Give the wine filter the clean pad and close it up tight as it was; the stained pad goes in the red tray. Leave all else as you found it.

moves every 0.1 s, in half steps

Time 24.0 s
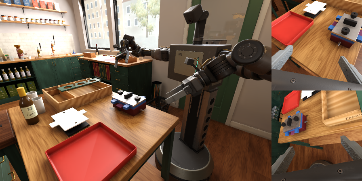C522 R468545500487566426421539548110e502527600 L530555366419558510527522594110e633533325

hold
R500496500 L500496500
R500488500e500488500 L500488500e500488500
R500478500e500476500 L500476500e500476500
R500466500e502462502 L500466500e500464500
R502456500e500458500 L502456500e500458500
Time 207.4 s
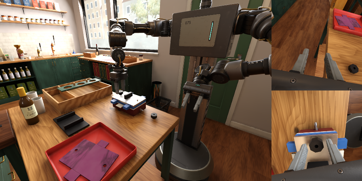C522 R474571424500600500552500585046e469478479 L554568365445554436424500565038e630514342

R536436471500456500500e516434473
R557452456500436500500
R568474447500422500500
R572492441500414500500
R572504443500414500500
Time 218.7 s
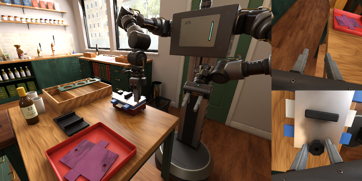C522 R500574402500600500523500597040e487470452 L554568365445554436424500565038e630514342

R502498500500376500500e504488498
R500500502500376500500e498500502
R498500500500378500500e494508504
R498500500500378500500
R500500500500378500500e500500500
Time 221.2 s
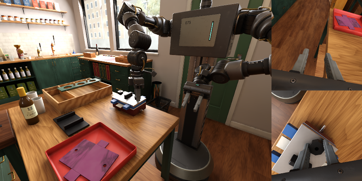C522 R500574402500600500514501401031e489466450 L554568365445554436424500565038e630514342

R500500502498562500500
R500500502498596500500
R500500502500620500500
R500500502500624500500
R500500500500624500500
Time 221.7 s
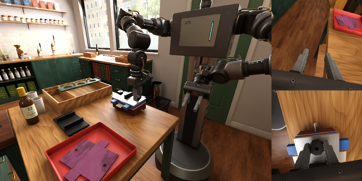C522 R500574402500600500443500418030e486472452 L554568365446554436424500565038e630514342

R500500500500622500500
R500500502498624500500
R500500502498622500500
R500500502500624500500
R500500502500624500500e494520504
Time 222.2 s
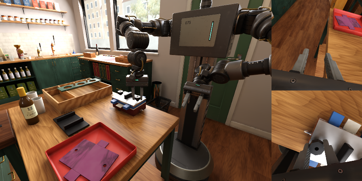C522 R500574402500600500402500518030e483479455 L554568365445554436424500565038e630514342

R500500502500624500500e498502500
R500500502500622500500
R500500502500622500500e502498498 Le500500500
R500500502500624500500e500494498
R500500502500622500500e500494498
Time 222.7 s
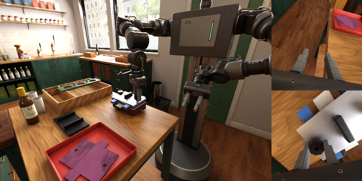C522 R500574402500600500465500594030e483480455 L554568365446554436424500565038e630514342

R500500502500624500500e500498500
R500500502500624500500e500502500 Le496492498
R500500502500624500500e502500498 Le500500500
R500500502500624500500e498504498
R500500502500624500500e502500498 Le504506500
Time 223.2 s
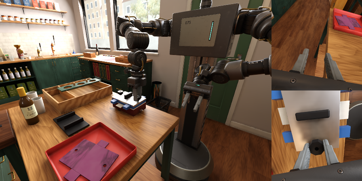C522 R500574402500600500563500578030e483480455 L554568365446554436424500565038e630514342

R500500502500622500500e498502498
R500500502500624500500e500498498
R500500502500624500500e500502500
R500500502500622500500e500498498
R500500502500624500500e498504498
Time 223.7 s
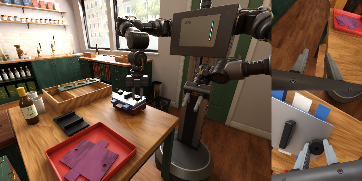C522 R500574402500600500599500485030e483480455 L554568365446554436424500565038e630514342

R500500502500616500500
R500500502500578500500
hold
hold
R500500502500500500500
hold
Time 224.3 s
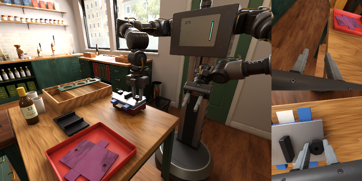C522 R500574402500600500583500444030e483482455 L554568365445554436424500565038e630514342

R500500502500500500510
hold
R500500502500492500500
R500500500500482500500
R500498498500456500500
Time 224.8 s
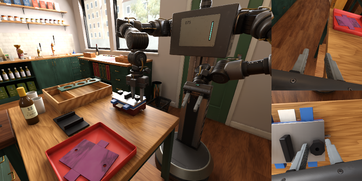C522 R500574402500600500587500450040e483482455 L554568365445554436424500565038e630514342

R502498498500420500500e501476492
R502500500500390500500
R500500500500378500500
R500500502500378500500e509470491
R500498500500378500500
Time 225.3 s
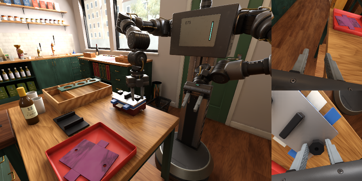C522 R500574402500600500592500539040e484476454 L554568365446554436424500565038e630514342

R500498502500376500500
R500498500500376500500
R500500500500376500500e513472489
R500500500500378500500e510478493
R500500500500378500500e506488496
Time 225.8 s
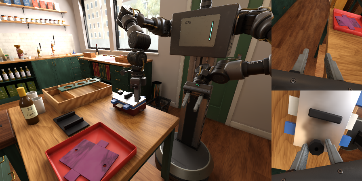C522 R500574402500600500513500599040e487469451 L554568365445554436424500565038e630514342

R500498500500376500500e500498500
R500498500500376500500e500498500
R500502502500378500500e500500500
R500502500500376500500e500500500
R500500500500376500500e502500498
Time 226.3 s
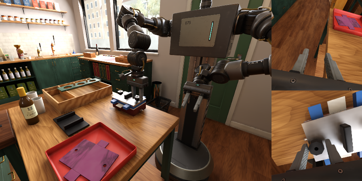C522 R500574402500600500421500561040e487469451 L554568365445554436424500565038e630514342

R500498500500378500500e498500502
R500498500500376500500e498500502
R500500500500376500500e498500502
R500500500500376500500e500500500
R500500500500378500500e500498500
